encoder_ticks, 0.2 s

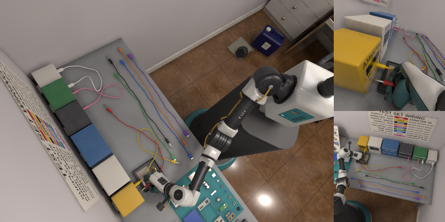R joints 41 4 46 -40 -88 134, 566 -413 10, 34 -25 -91, -59 -81 0, 2, tips 16 34 107, 19 56 108, 7 45 62, -10 43 56, -22 42 51. Torso joints 335. Base. Camera 571 -529 1118, -34 4 -94, -39 90 18
2510,2099,2567,1592,1047,3578,2,16,34,107,19,56,108,7,45,62,-10,43,56,-22,42,51,335,0,0,2048

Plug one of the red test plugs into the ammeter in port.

2525,2102,2542,1594,1058,3583,0,18,44,101,21,47,103,7,45,62,-10,43,55,-21,42,51,335,0,0,2048
